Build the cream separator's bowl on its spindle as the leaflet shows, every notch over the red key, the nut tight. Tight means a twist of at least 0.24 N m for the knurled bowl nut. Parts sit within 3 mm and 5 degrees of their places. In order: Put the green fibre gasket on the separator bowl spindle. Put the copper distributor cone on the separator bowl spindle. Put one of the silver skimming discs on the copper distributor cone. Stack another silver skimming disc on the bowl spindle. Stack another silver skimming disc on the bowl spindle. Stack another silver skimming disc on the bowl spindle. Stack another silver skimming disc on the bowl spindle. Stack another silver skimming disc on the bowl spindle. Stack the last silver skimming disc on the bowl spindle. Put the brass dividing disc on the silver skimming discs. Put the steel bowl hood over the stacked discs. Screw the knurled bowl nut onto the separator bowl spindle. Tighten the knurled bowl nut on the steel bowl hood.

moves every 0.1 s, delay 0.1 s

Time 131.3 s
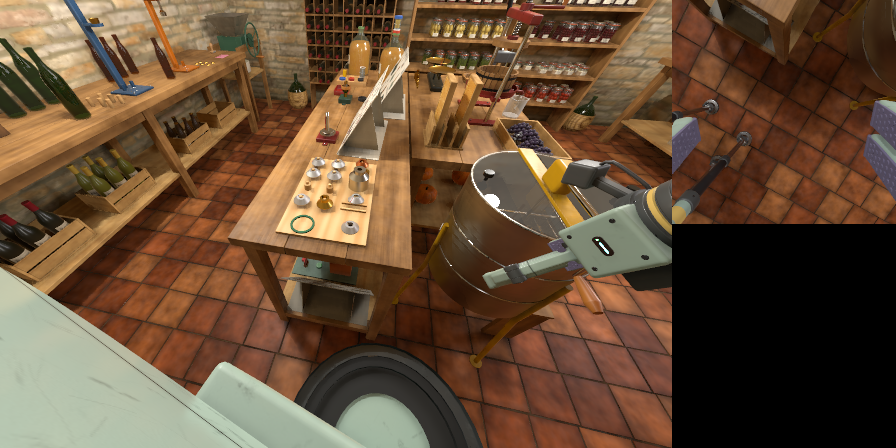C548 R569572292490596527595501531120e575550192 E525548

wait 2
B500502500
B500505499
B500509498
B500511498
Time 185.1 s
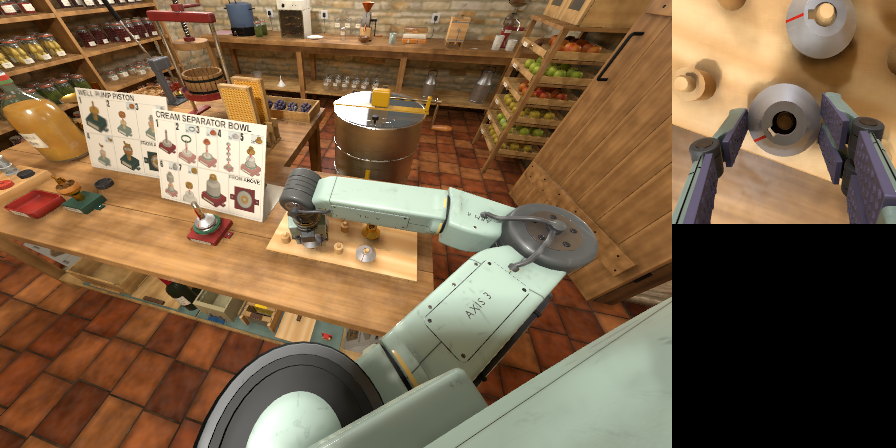C548 R483627350496595531599500511056e569565296 E478548

R466472507500493500500
R456479509500490500500
R451483511500489500500
R450483510500489500500
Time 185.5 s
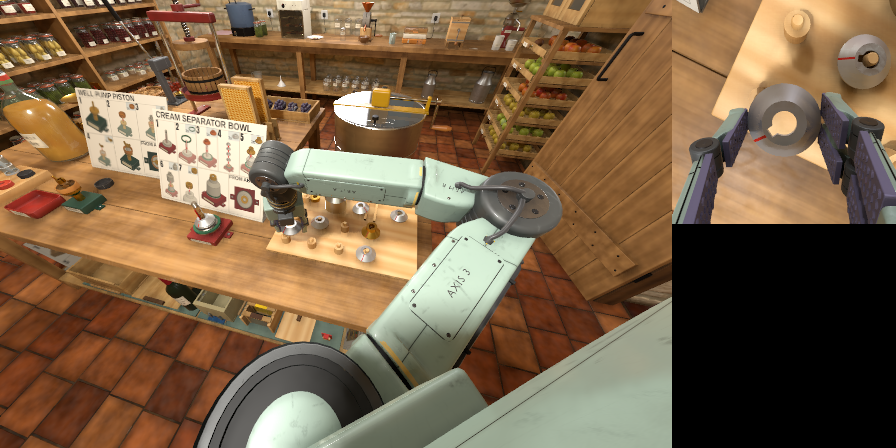C548 R466615354493595530597500524056e557558309 E478548

R450483510501490500500
R450483510501490501500
R451483510500489501500
R450483510500489501500
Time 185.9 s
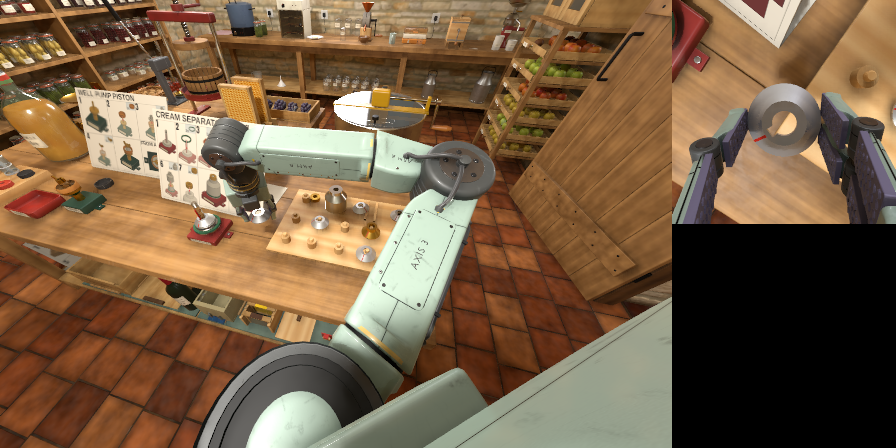C548 R447609358489595529593500537056e544555318 E478548

R450484510501489500500
R450485510501489500500
R449488510501489501500
R450494510501489501500
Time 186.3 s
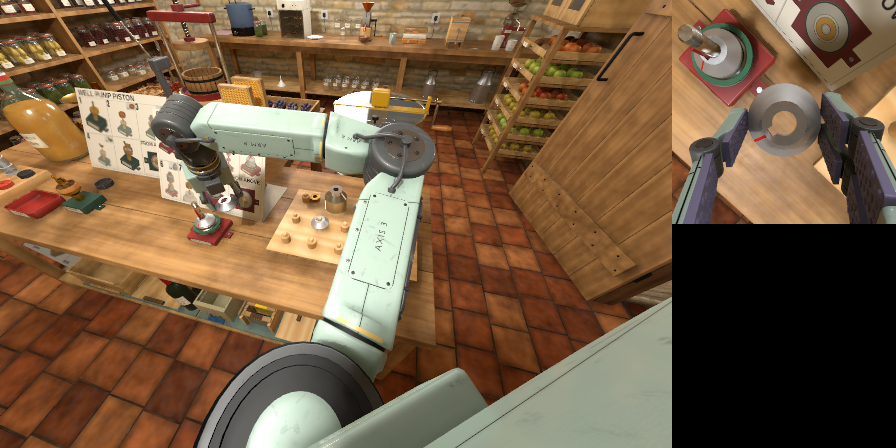C548 R426602362485595526586500551056e526553327 E478548

R451500510500490501500
R457505509500491501500
R466507507501493501500
R479506504501496501500
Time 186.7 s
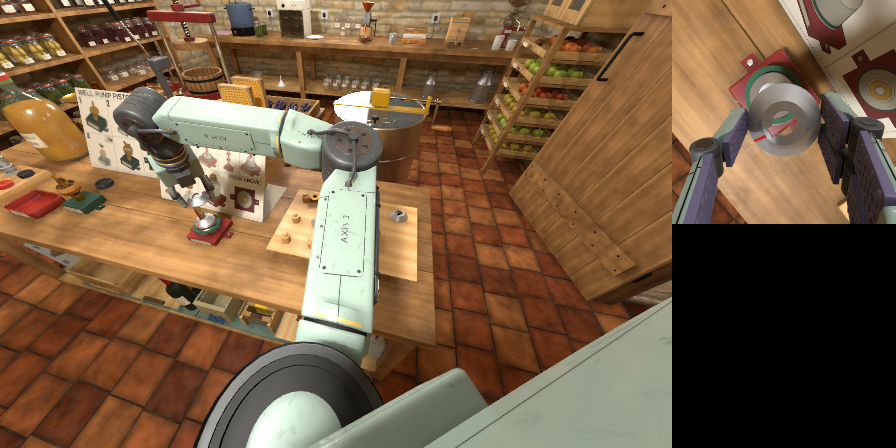C548 R405603366480595523577500564056e505555333 E478548

R490503502501498500500
hold
hold
R501500500500500501500
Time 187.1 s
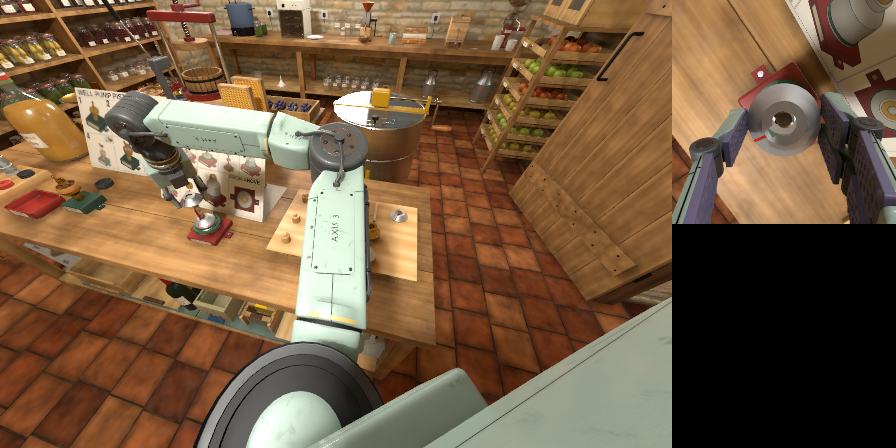C548 R402603367480595524576500565056e503555334 E478548

hold
hold
R500506500
R500512500
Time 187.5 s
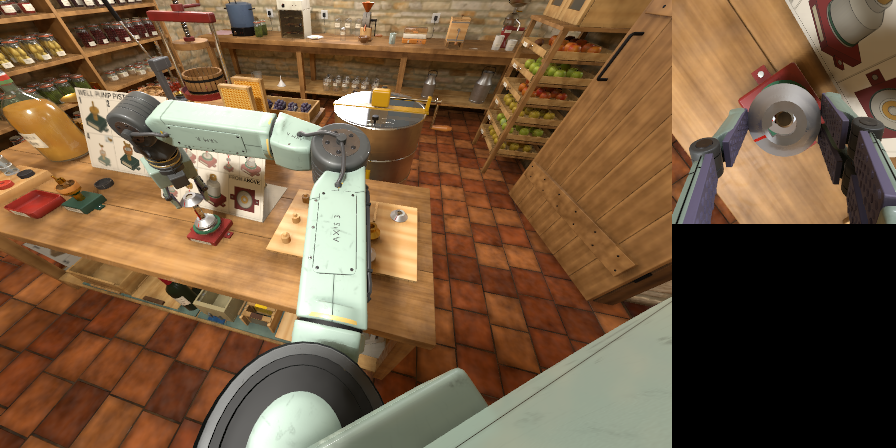C548 R402603367479595524576500565056e503555334 E478548

R500516500
R500516500
R500515500
R500515501
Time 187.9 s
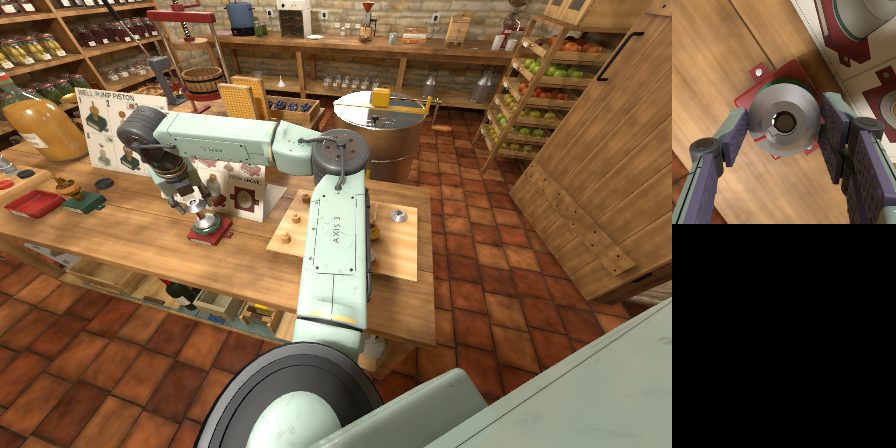C548 R402610366479595524576500565056e503558334 E478548

R501515500
R501517500
R500519500e499514503
R500520500e499515503
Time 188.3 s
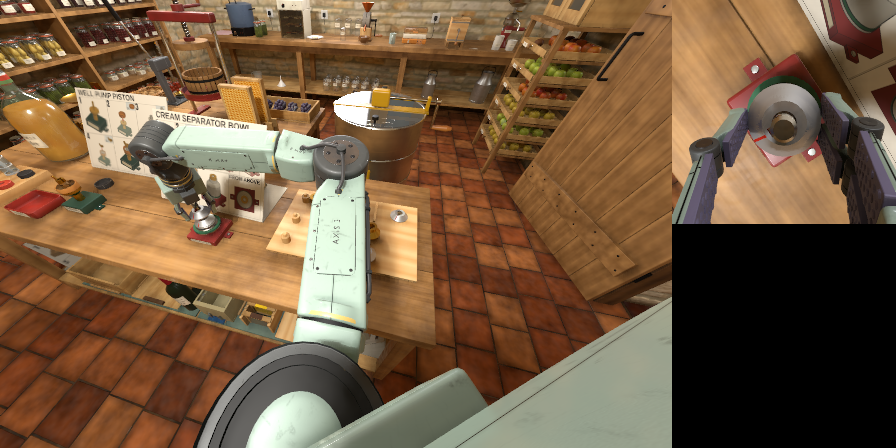C548 R402618367479595524576500565056e504563335 E478548

R500517499e499510502
R500511500500500500500e499505501
Re500501500
hold
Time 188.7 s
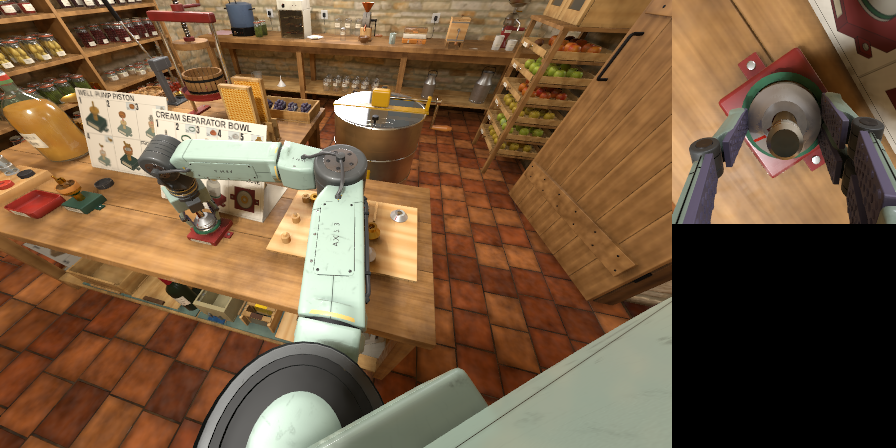C548 R402623367479595524576500565056e504565336 E478548

hold
R500500500
R500500500500500500510
hold
hold
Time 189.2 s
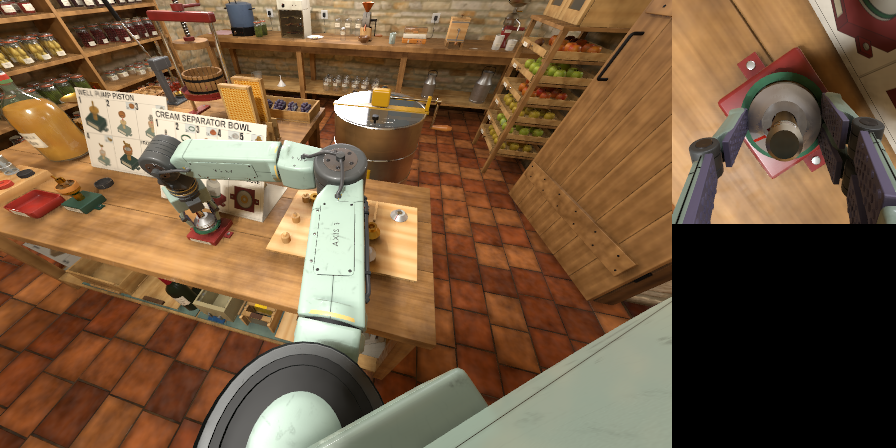C548 R402623367479595524576500565061e504565336 E478548

hold
hold
hold
R500490500
R500479500
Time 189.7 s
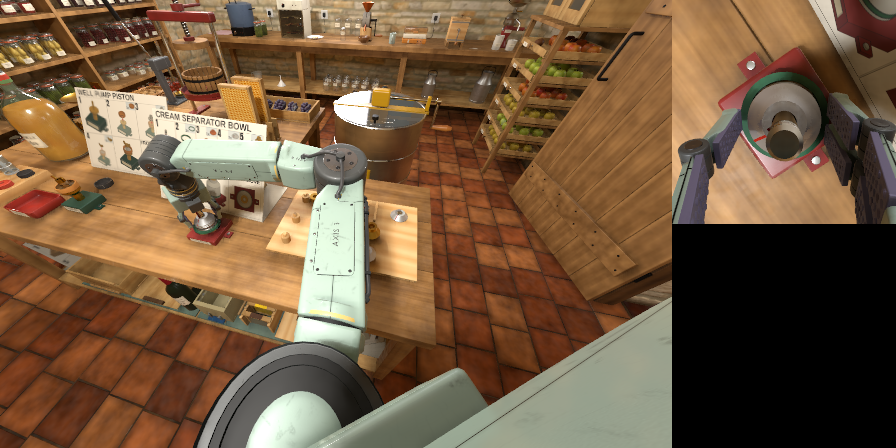C548 R402623367479595524576500565066e504565336 E478548

R503465500500501500500
R508458499500503500500
R525466495500508500500
R542483491500514500500
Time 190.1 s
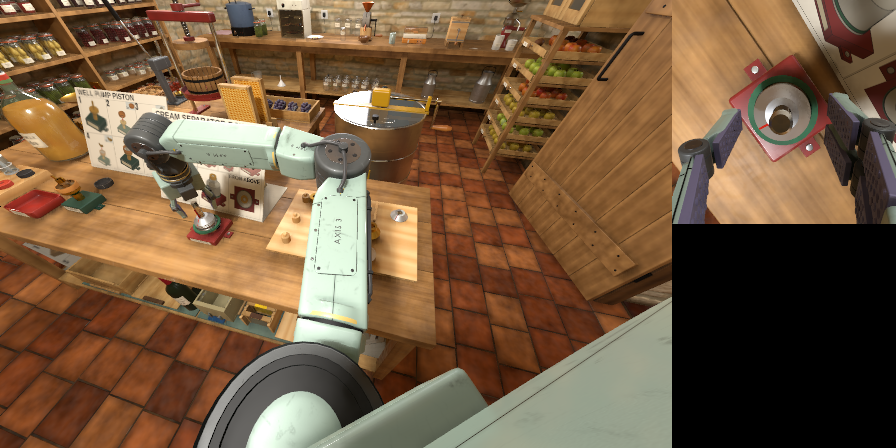C548 R404610366480595524577500564066e505559334 E478548

R553501491500517500500
R555510492500518500500
R557514496500518500500
R557513499500518499500
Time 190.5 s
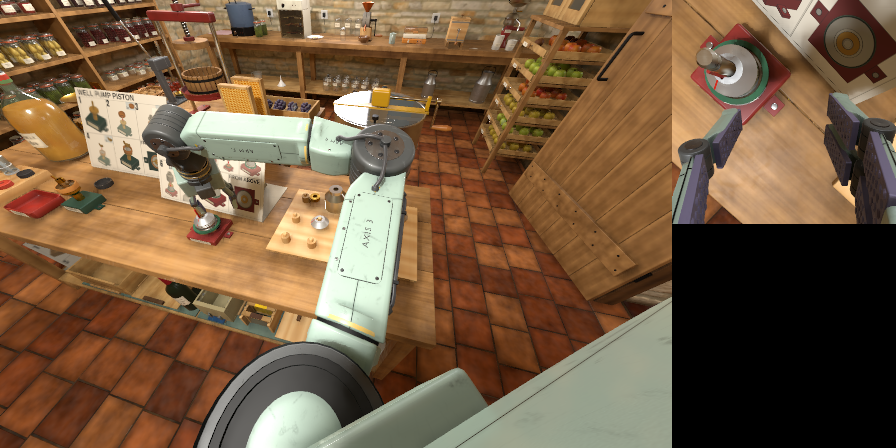C548 R424607363485595529589501545066e522554329 E478548

R557513503499518499500
R556513506499517500500
R556513508500517500500
R556512509500517499500e535507479
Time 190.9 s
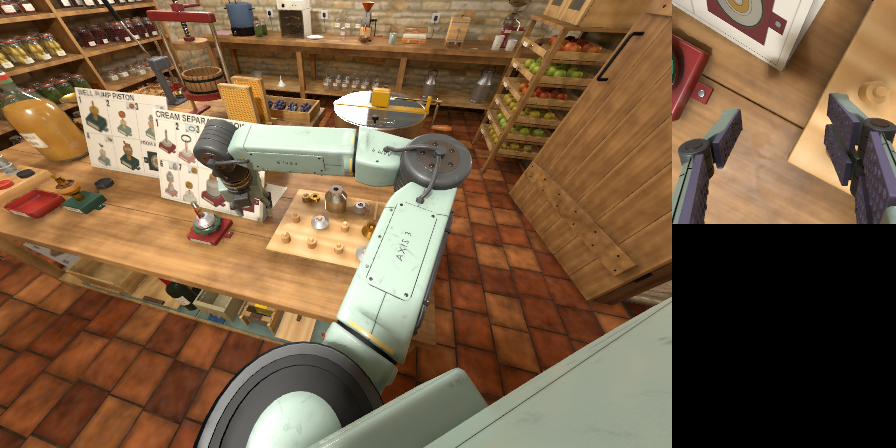C548 R451613364493595532598501518066e544555319 E478548

R557512510500517499500
R556512510500516499500
R553511509500516499500
R548510509500515500500
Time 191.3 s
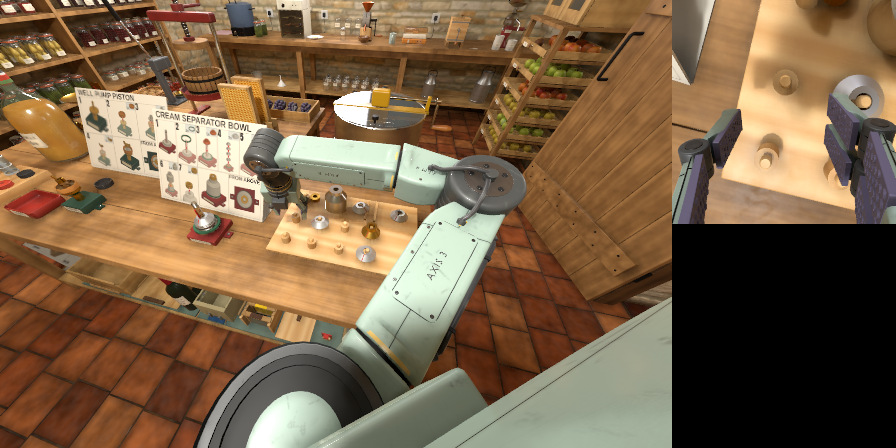C548 R472618367501594533600500496066e554557311 E478548

R537508507500511500500
R524505504500507499500
R512502502
R504501501
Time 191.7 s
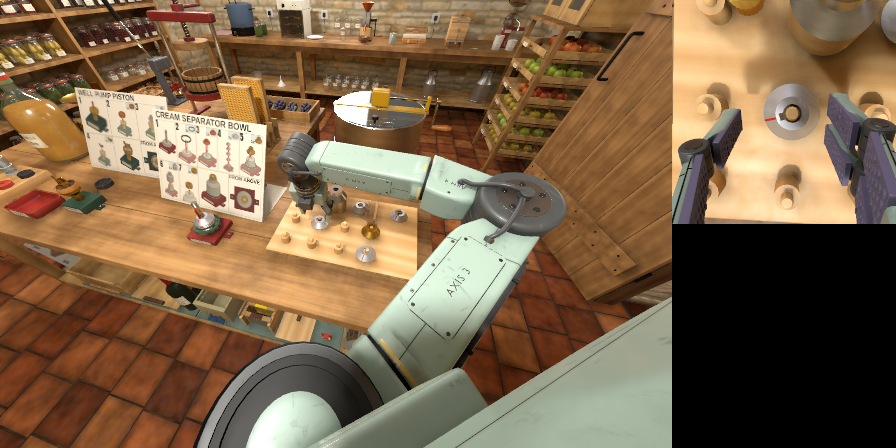C548 R488621370506594532598500480066e561559304 E478548

hold
hold
R500508500
R500517500
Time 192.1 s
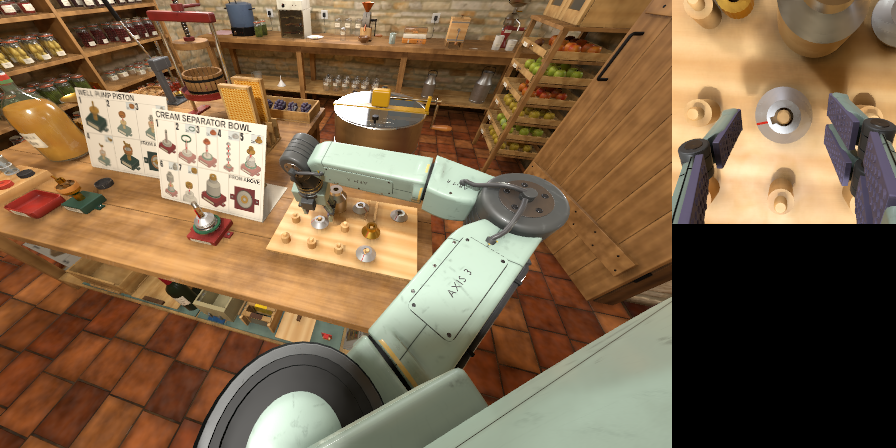C548 R489621370507594532598500479066e562559304 E478548

R499521500
R500521500
R500516500
R500510500
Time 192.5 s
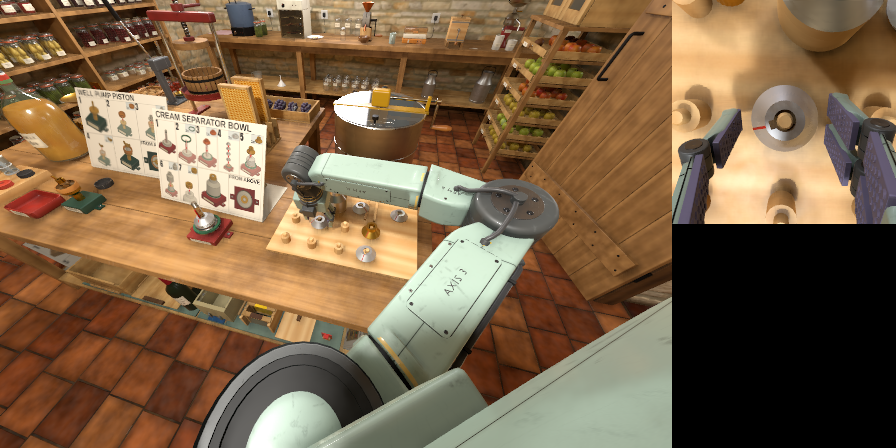C548 R489630370507594532598500479066e562563305 E478548

hold
hold
hold
R500500500500500500484
hold
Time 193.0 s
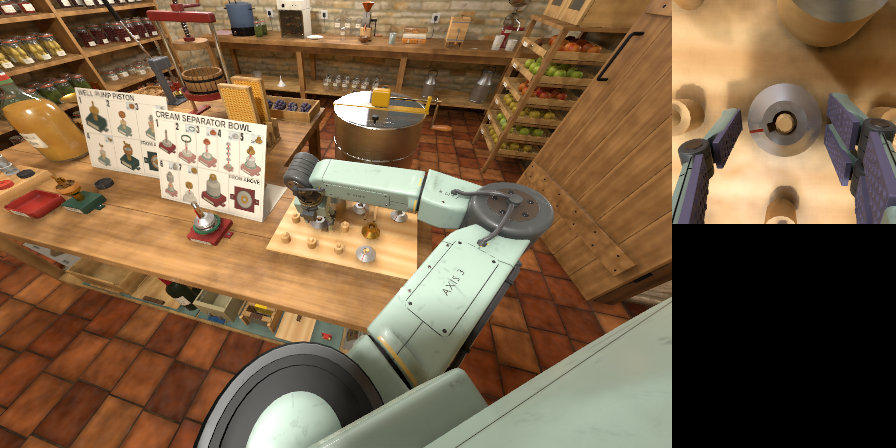C548 R489632370507594532598500479066e562564305 E478548

hold
hold
hold
hold
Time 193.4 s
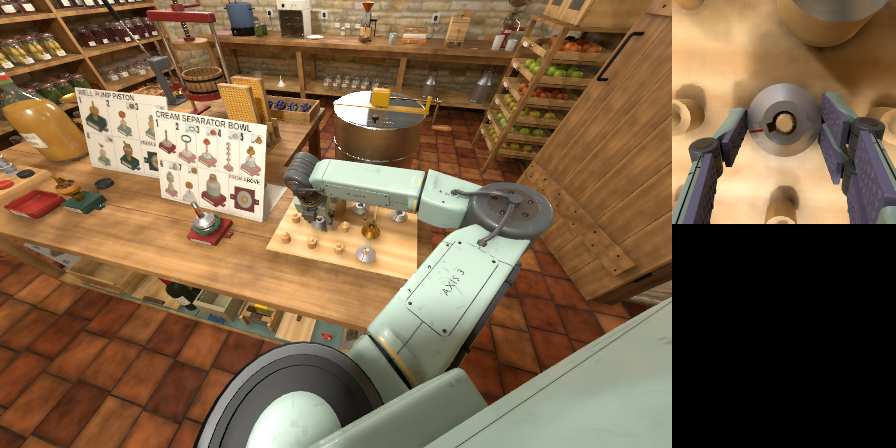C548 R489632370507594532598500479056e562564305 E478548

hold
hold
R500492500
R499482500
R490472499500496500500
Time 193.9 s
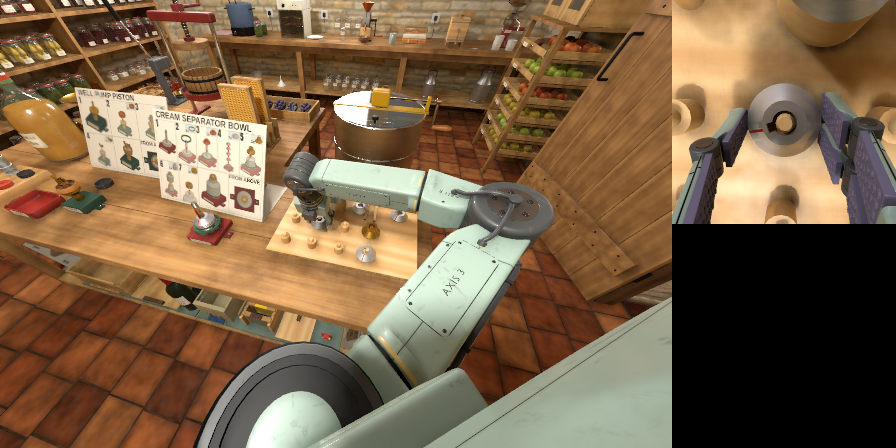C548 R489631370507594532598500479056e562563305 E478548

R479468499500492500500
R467473499500487500500
R457480499500483500500
R454485498500481500500
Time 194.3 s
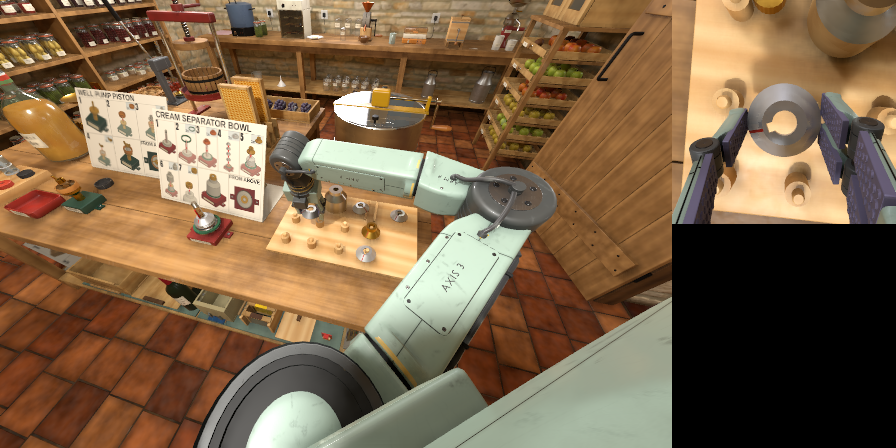C548 R481619370504594533599500490056e558558307 E478548

R453485498500481500500
R453485498500481500500
R453485498500481500500
R453485498500481501500
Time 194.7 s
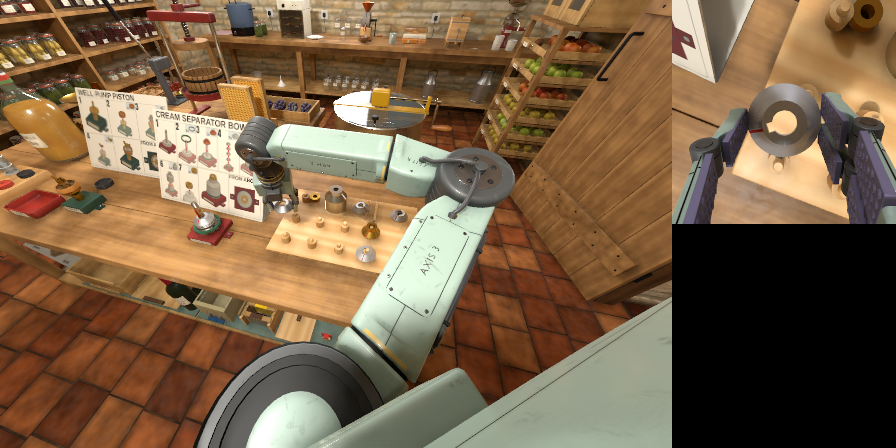C548 R459611369494595532598499520056e545555318 E478548

R454485498500481501500
R453485497501481501500
R454486497501482500500
R454487498500482500500
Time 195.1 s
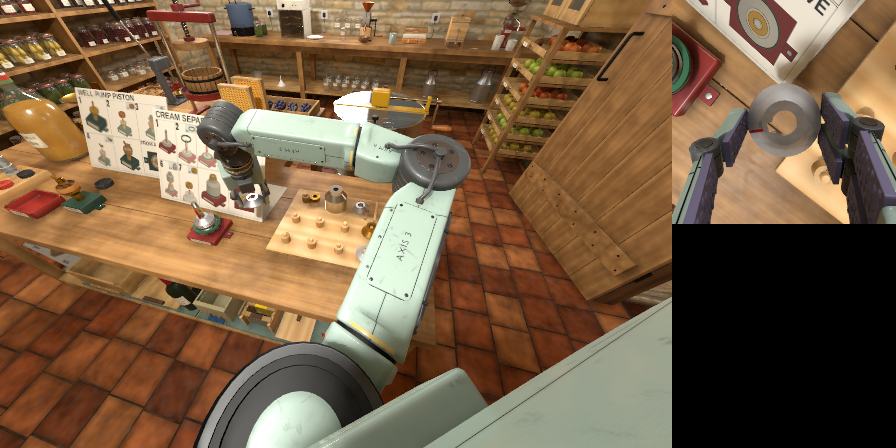C548 R441606369486594530590499544056e536554323 E478548

R454488498500481500500
R454492498501481501500
R454496497501481501500
R457502498500483500500
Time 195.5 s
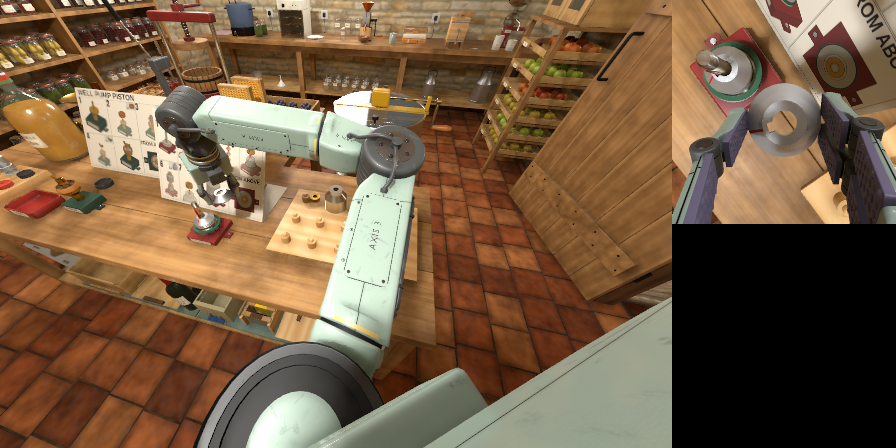C548 R421601368479594525574499567056e521554330 E478548

R461506498500484500500
R470507498501488501500
R481506499501492501500
R491503500
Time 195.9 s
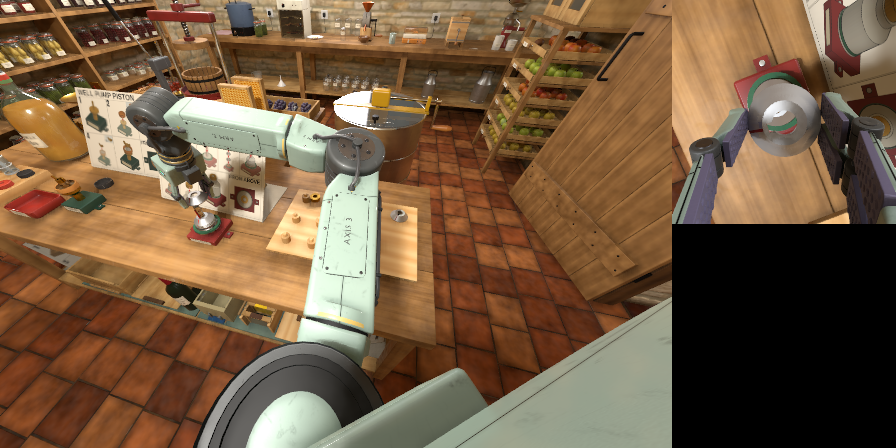C548 R405603367474595520557499582056e508557333 E478548

R497501500500499500500
hold
hold
hold
R500507500
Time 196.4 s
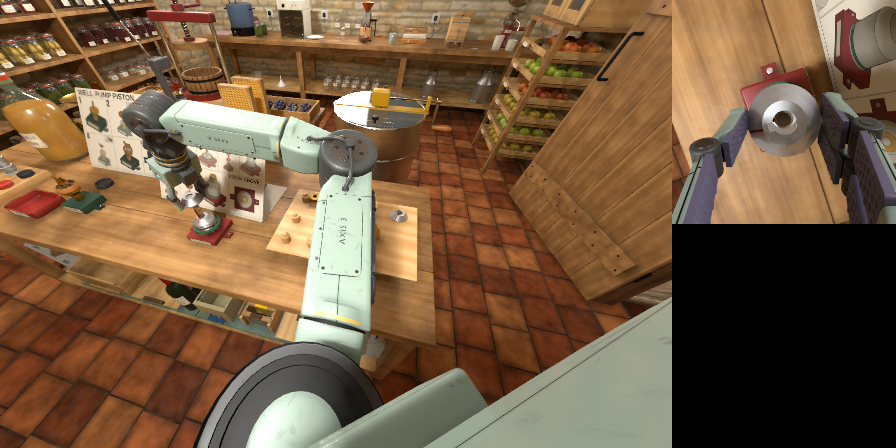C548 R403603367473594519555499584056e506558334 E478548

R500514500
R500518500
R500518499
R500516500
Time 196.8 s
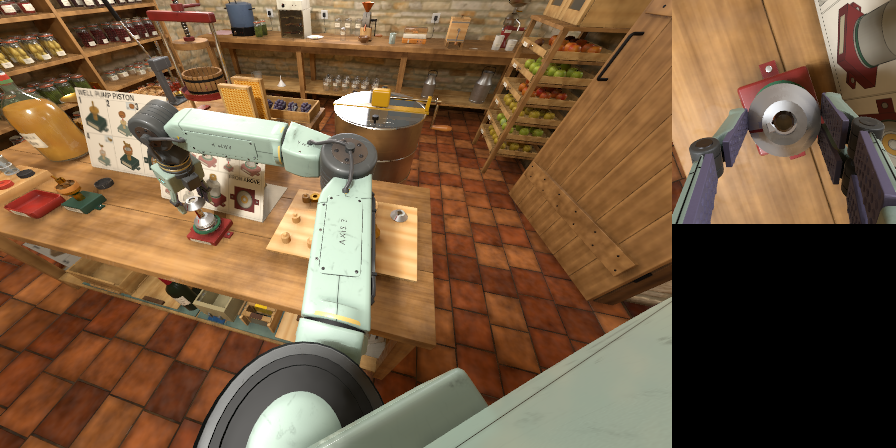C548 R403609367473594519555499584056e507561335 E478548

R500517500
R500521500
R500523500e503515502
R500519500
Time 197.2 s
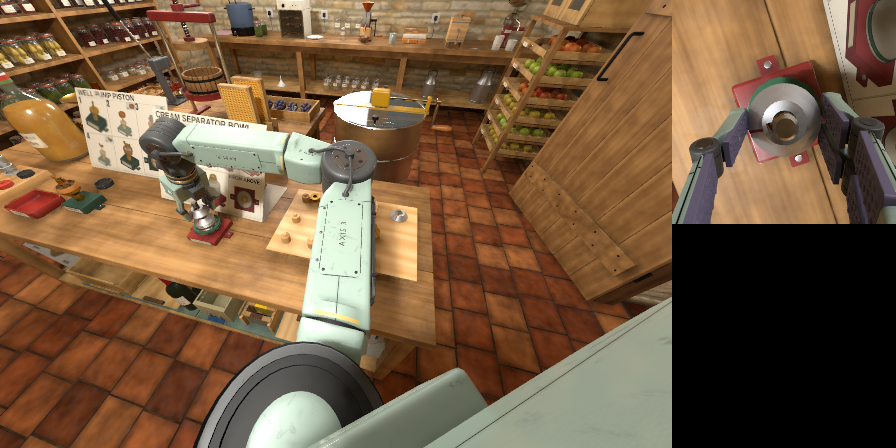C548 R403617367473594519555499584056e507566335 E478548

R500513500
R500506500
hold
hold
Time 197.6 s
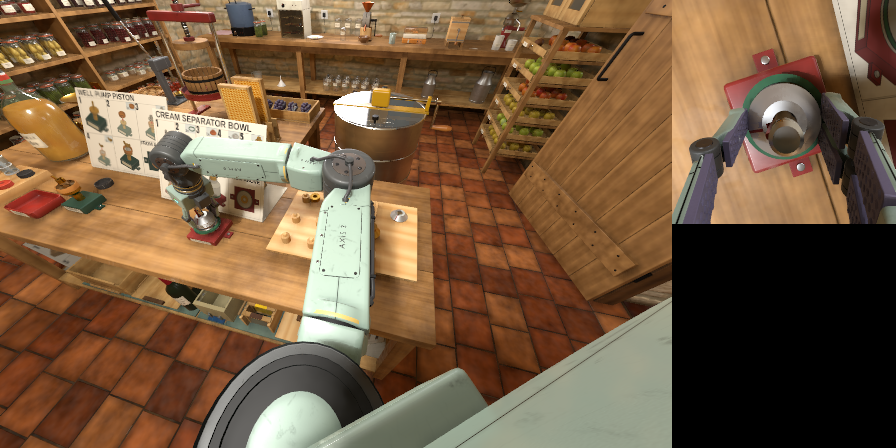C548 R403622367473594519555499584056e507568336 E478548

R500500500500500500510
hold
hold
hold
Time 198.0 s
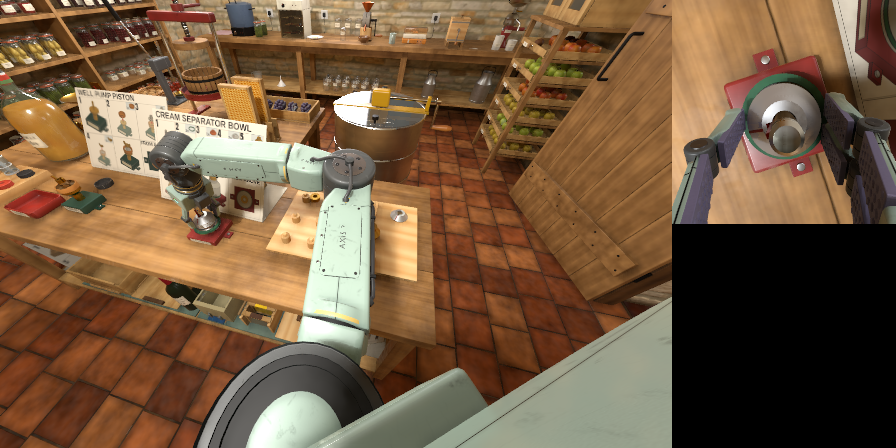C548 R403622367473594519555499584065e508568336 E478548

hold
hold
R500491500
R501480500
R503465499
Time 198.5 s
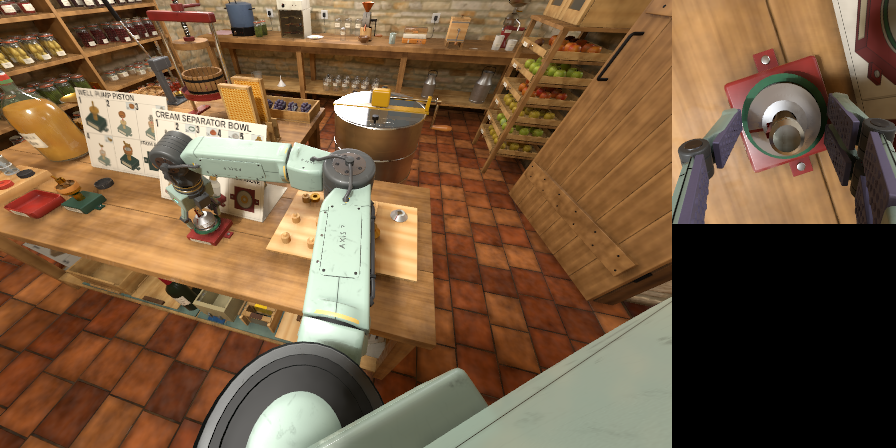C548 R403619367473594519555499584066e508566335 E478548

R509458498500502500500
R525467495500506500500
R543483491499509500500
R553498489499511500500
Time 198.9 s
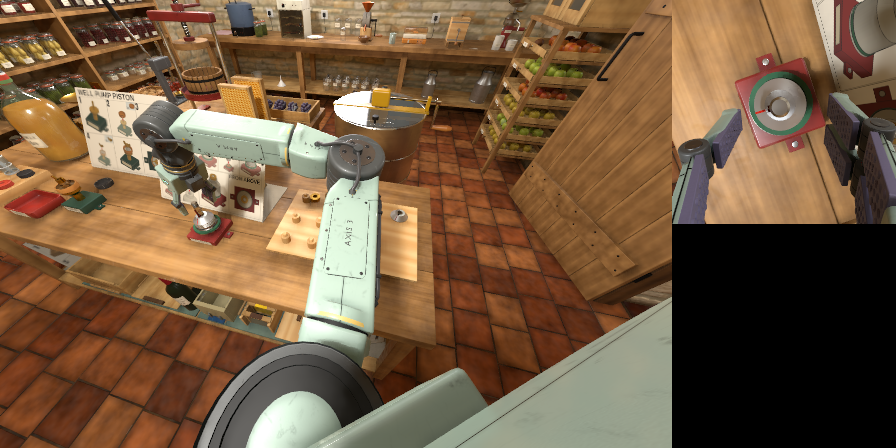C548 R408606366473594520558499581066e512559333 E478548

R555506489499512500500
R556509488499512499500
R556509488499512499500
R557510488499513499500
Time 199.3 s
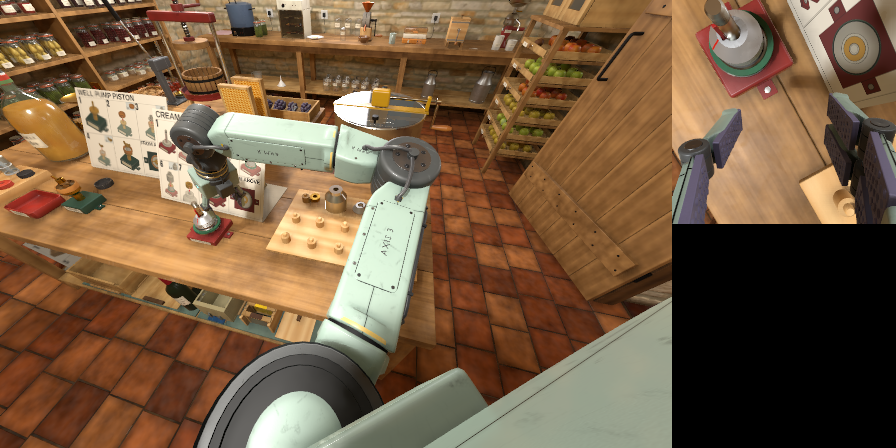C548 R430607361477594524571499571066e532558326 E478548

R556510488499513499500
R555510488499512499500
R556509488499512500500e543509466
R556509488499512500500
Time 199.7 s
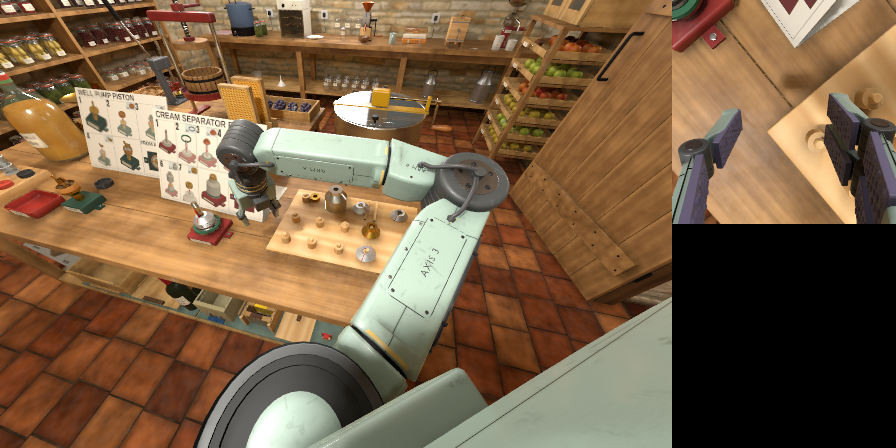C548 R454610355482594528582499557066e551558314 E478548

R557510488499512499500
R555509488499512499500
R556509488499513500500
R555509488499512500500
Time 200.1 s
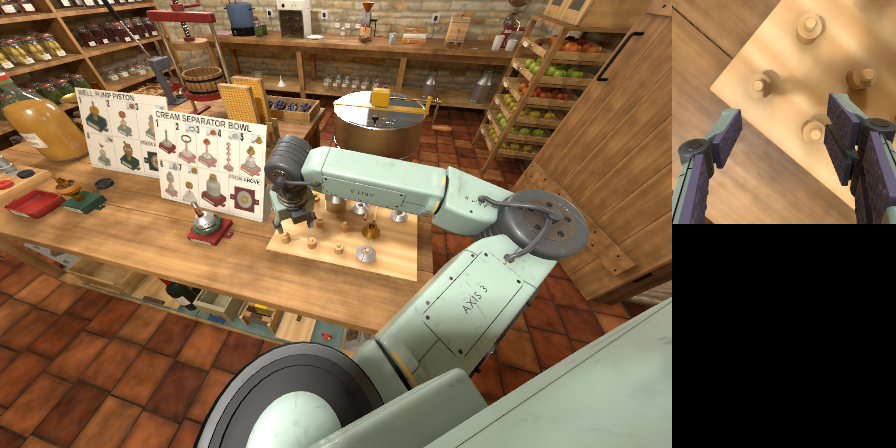C548 R480614350488595530592500539066e572563291 E478548

R554509488499512499500
R555509488499512499500
R556509488499512500500
R552508489499511500500
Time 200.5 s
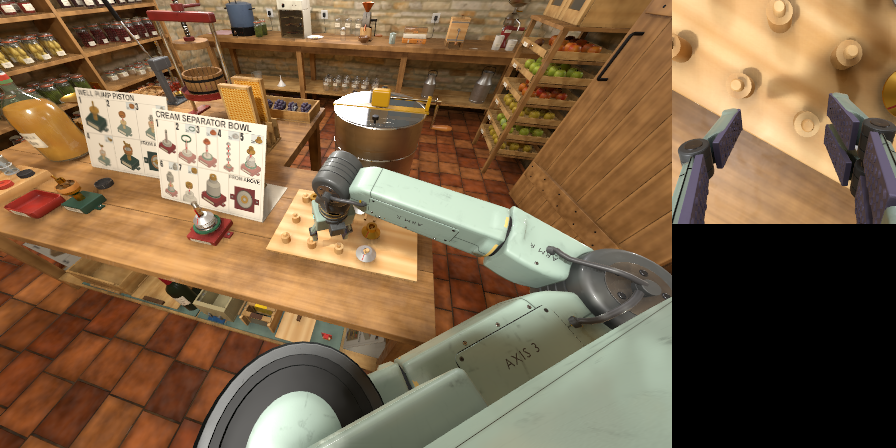C548 R504618344493595531597500522066e582568269 E478548

R547507490499511499500
R537505492499509499500
R525504495500506499500
R512502498
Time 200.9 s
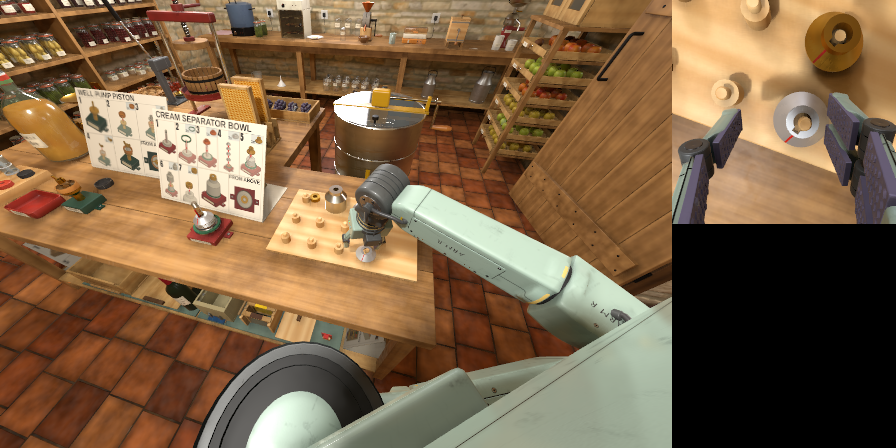C548 R520621341497595531600500510066e584570256 E478548

hold
R500500500499500500500
hold
hold
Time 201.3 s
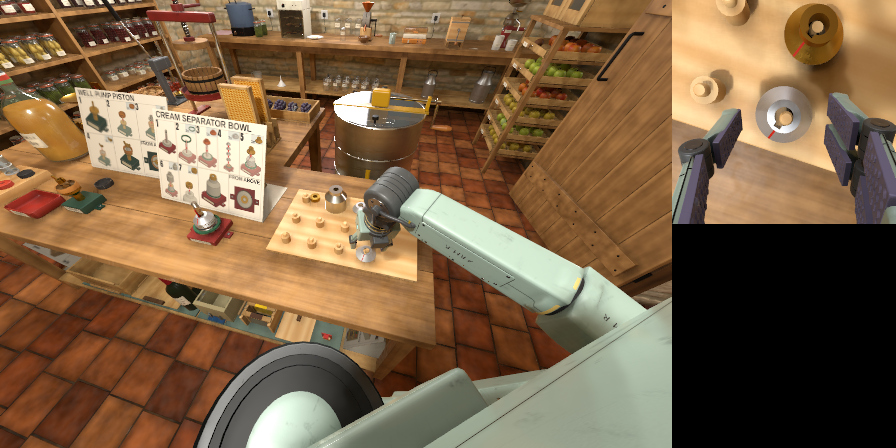C548 R523621340498595531600500507066e584570254 E478548

R500508500
R500517500
R500522500
R500521500
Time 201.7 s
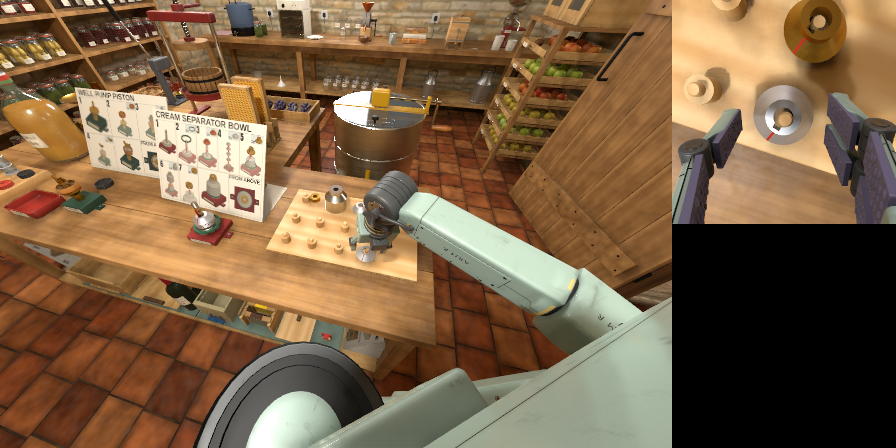C548 R523626340498595530600500507066e585573254 E478548

R500515500
R500509500
hold
R500501500
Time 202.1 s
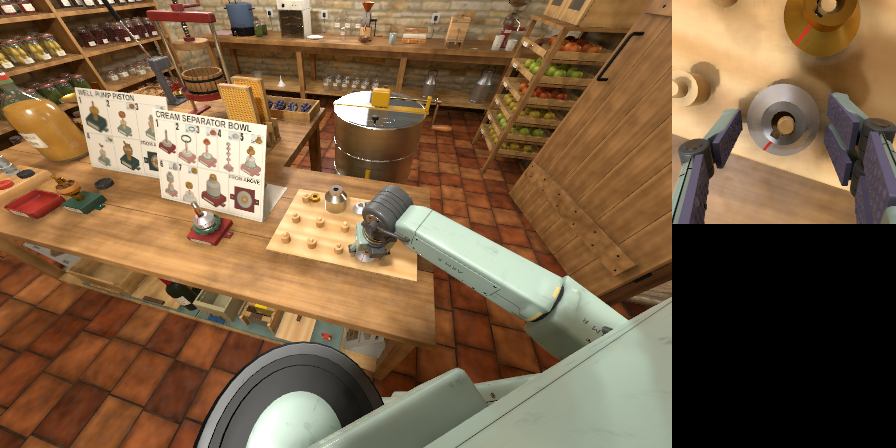C548 R523631340498595530600500507066e585575254 E478548

R500500500
R500500500500500500484
hold
hold
hold
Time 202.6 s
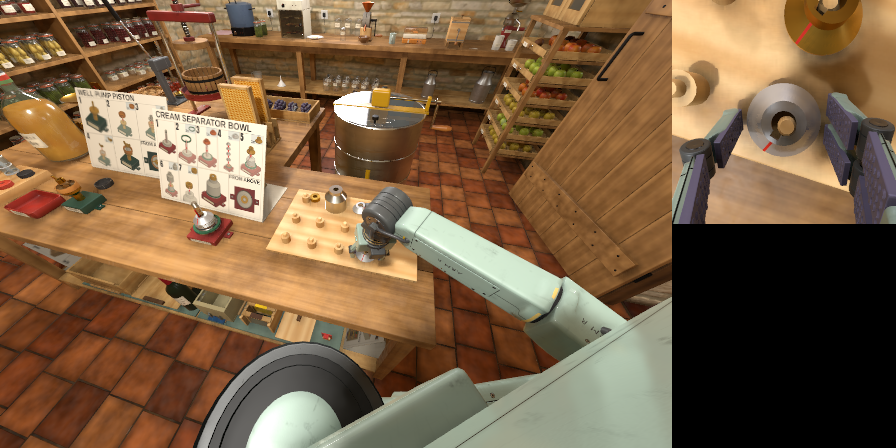C548 R523632340498595530600500507062e585575254 E478548

hold
hold
hold
hold
R500491500
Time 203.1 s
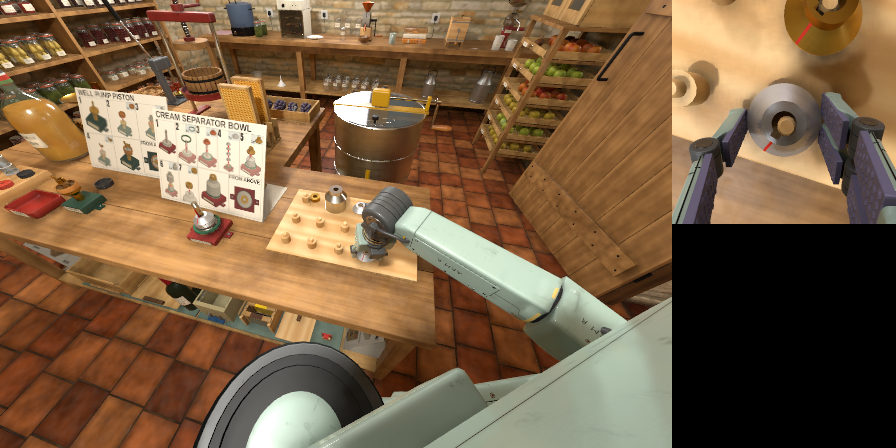C548 R523632340498595530600500507056e585575254 E478548

R498481500
R488473502500499500500
R476470505
R462476508500498500500
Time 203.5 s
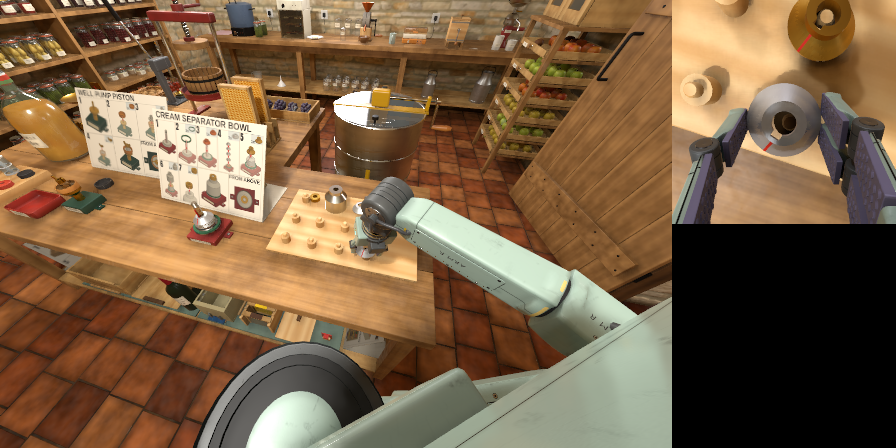C548 R521625340498595531600500508056e584571256 E478548

R452484511500497500500
R448489512500496500500
R447489511500496501500
R446488511500496501500e474488553
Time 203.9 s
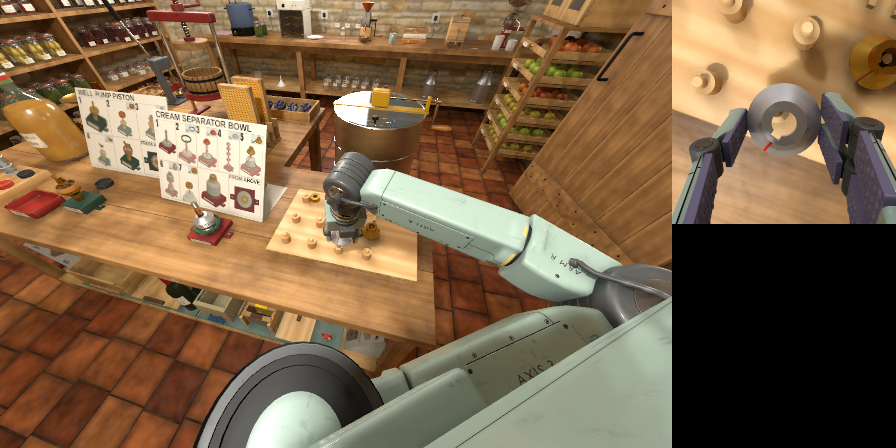C548 R503617345497595530599499511056e579563275 E478548

R446488511501497500500e470488552
R447489511501497500500e467487548
R446488511500497501500
R446488511500496501500
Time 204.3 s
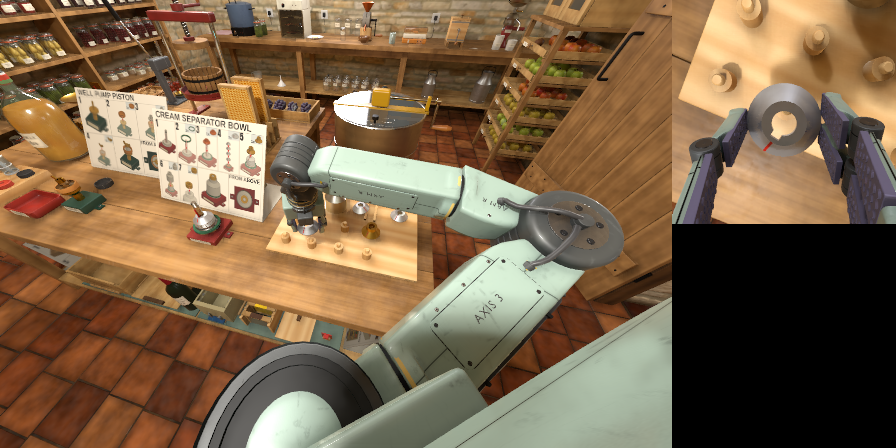C548 R481612349496595531599499516056e567557297 E478548

R448489511501496500500
R447488511501497500500
R447488511500497501500
R448489511500497501500
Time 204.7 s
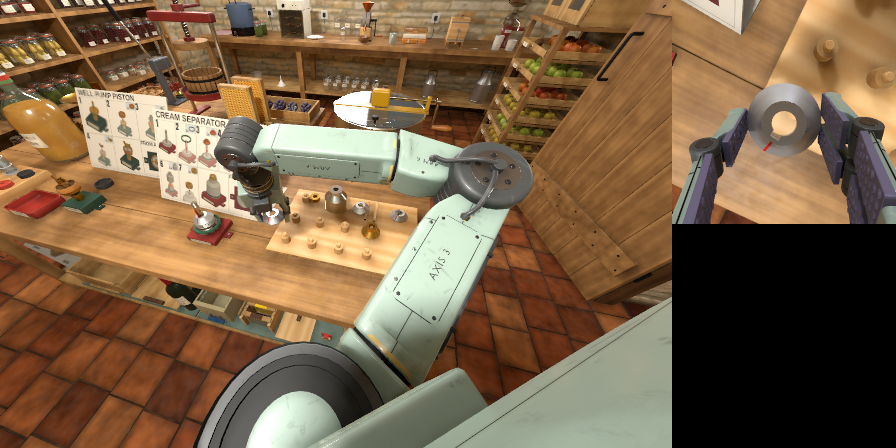C548 R455606355494595530598499521056e544551317 E478548

R448488512500496501500
R446489512501496500500
R446491512501497500500
R446494511501497501500
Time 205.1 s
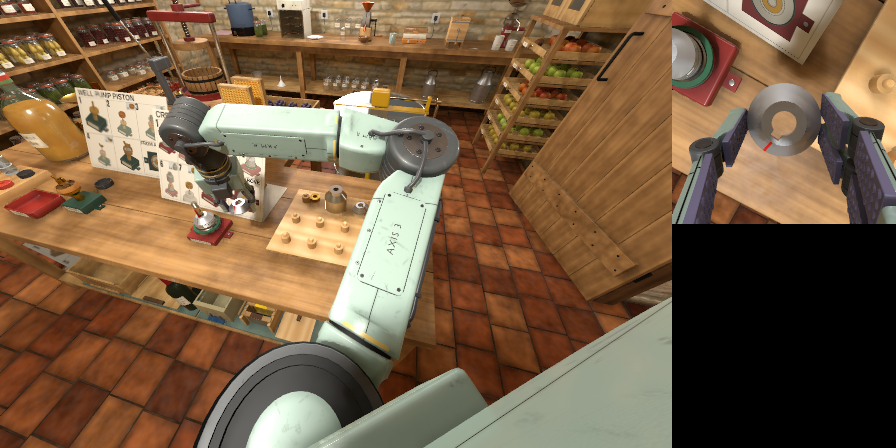C548 R432602360493595529597499526056e523548327 E478548

R446498511501496501500
R449504511501496501500
R455508511
R467508508500498501500
